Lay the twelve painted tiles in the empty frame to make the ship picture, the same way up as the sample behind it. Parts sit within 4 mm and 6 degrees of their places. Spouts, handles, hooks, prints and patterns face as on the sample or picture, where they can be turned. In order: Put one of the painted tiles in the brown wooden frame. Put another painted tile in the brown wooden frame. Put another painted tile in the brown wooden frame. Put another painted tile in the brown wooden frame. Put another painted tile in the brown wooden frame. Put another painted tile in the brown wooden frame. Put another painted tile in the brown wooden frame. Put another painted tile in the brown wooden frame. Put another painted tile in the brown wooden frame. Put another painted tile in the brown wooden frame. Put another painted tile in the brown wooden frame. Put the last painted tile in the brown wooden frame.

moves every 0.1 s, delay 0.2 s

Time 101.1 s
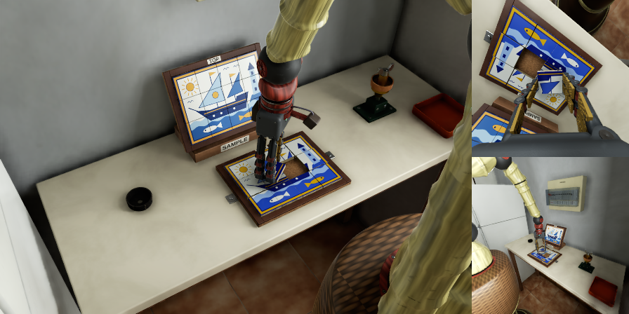C546 R521697434500600499451499413055e545536390

R523502511501527499500
R515502507500518499500
R508502504500511500500
R504500501
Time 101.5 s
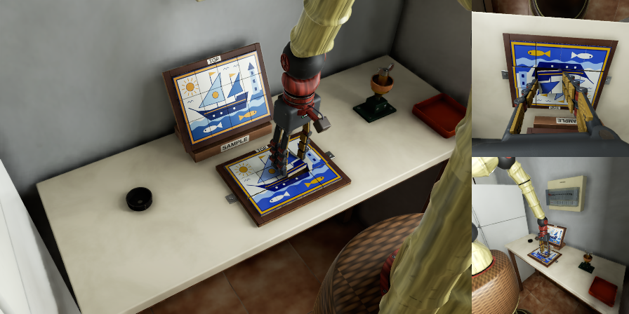C546 R532699440500600500417500445055e551537394

R502499499
hold
hold
R500501500
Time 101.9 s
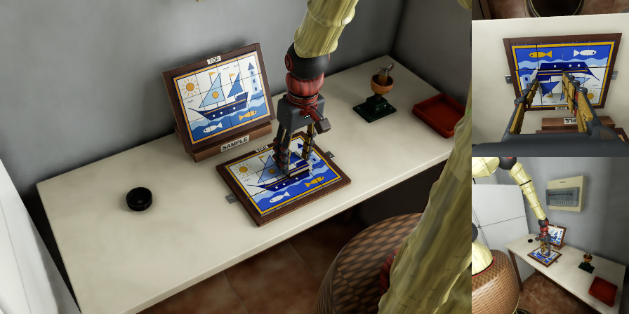C546 R533700441500600500413500450055e552537395

R500503500
R501505499
R501505499
R501503499
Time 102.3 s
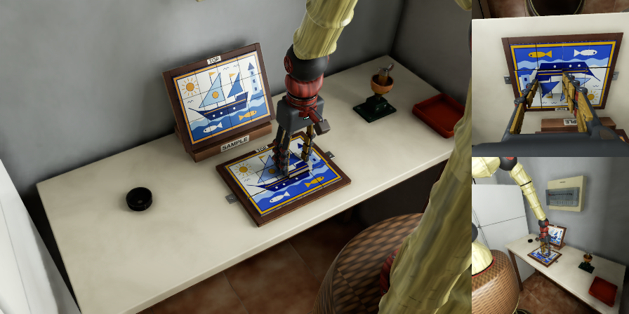C546 R533701441500600500413500450055e551538396

R501501500
hold
hold
R501499499500500500510
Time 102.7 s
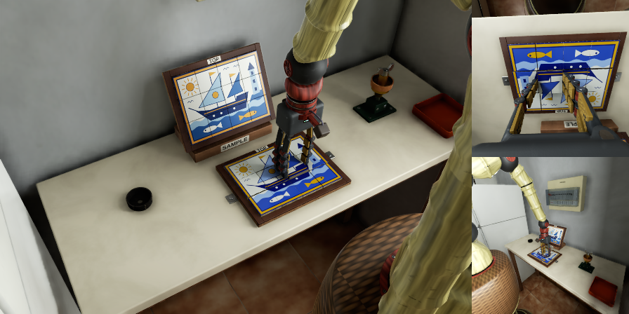C546 R533703441500600500413500450055e551539397

R501499499500500500506
hold
hold
hold
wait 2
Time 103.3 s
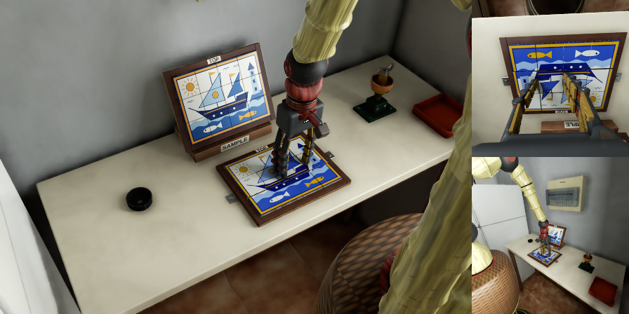C546 R533703441500600500413500450062e551540397

hold
R501492500
R501484499500500500538
R501473498
R503465495
R504459493
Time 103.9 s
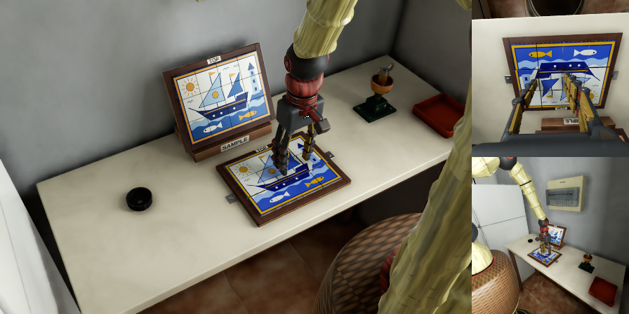C546 R533699441500600500413500450062e552538395

R505457492
R504460492
R504468493
R503478495
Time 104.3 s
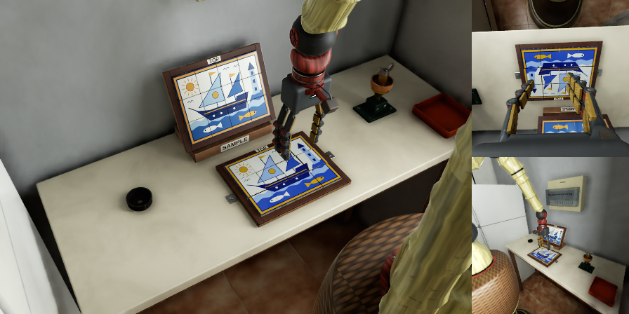C546 R534682438500600500413500450079e556527384

R502487497
hold
hold
hold
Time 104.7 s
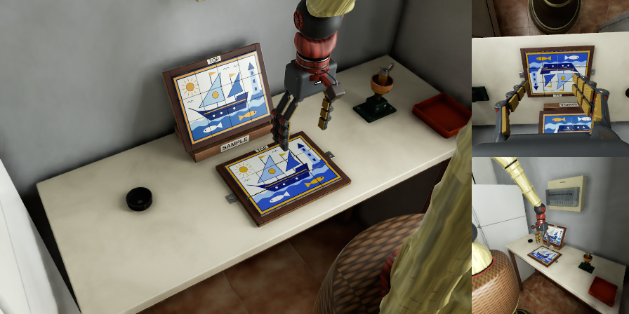C546 R535674436500600500413500450100e559522377

R502498499
hold
hold
hold
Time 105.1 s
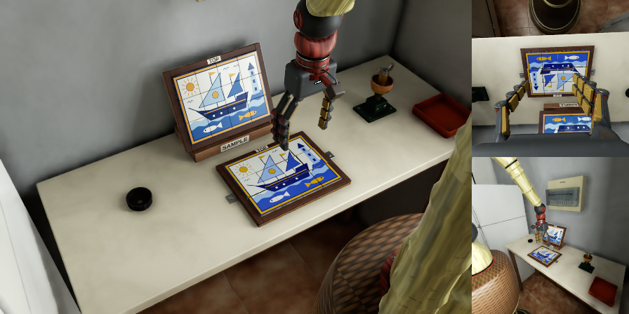C546 R535674436500600500413500450100e559522377

hold
hold
hold
hold
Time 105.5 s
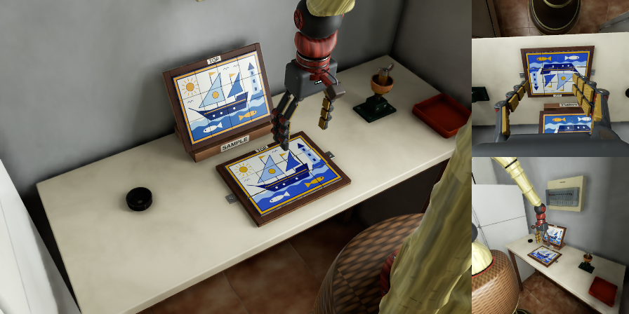C546 R535674436500600500413500450100e559522377

hold
hold
hold
hold
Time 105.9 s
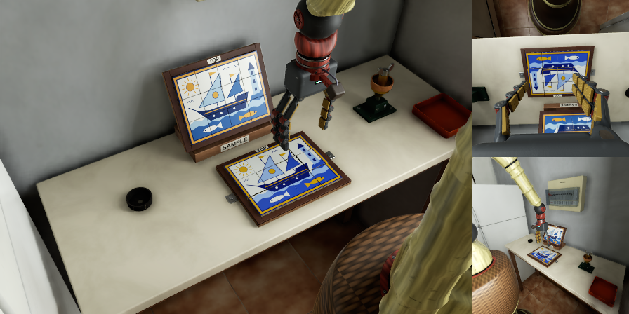C546 R535674436500600500413500450100e559522377

done
